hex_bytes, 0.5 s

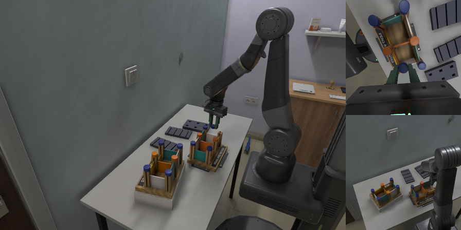R 220 586 975, 0 100 0, -73 0 69, 26. Base. Camera 747, 0 47 88, 100 -1 0

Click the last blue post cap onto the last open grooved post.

6176F98EC800800800FC7800800800
